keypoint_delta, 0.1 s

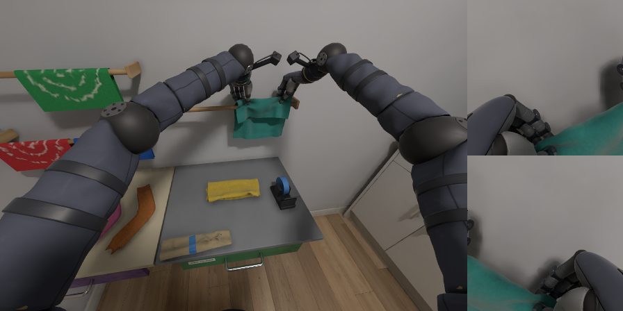R 194 223 642, -25 95 17, -14 -21 97, 3, tips 16 40 123, 21 57 125, 3 57 125, -12 59 121, -28 55 109. L 55 224 621, 20 95 23, 14 21 -97, 1, tips 17 -41 122, 21 -58 125, 4 -57 124, -12 -58 121, -28 -56 109. Base. Head 0 39. Camera 1407, 0 63 78, 100 0 0

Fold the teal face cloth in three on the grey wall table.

R500502501500499505502501496t501517493i499490496m500494497r500500500l500499500 L500501501500500504501502496t501486494i499511496m500504498r500500500l500499500 B500500500
